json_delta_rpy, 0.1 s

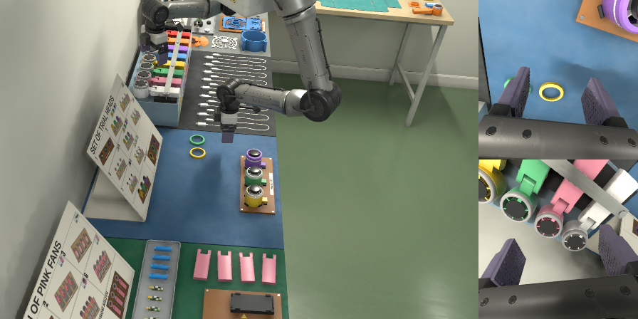R 150 -261 247, 0 -7 -100, -7 99 -7, 94. L 80 107 98, 0 0 -100, 55 84 0, 67. Base. Camera 1015 1210 1182, -52 -57 -64, -78 62 9

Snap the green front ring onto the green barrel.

{"left": {"position": {"x": 7.8, "y": -21.8, "z": -0.5}}}
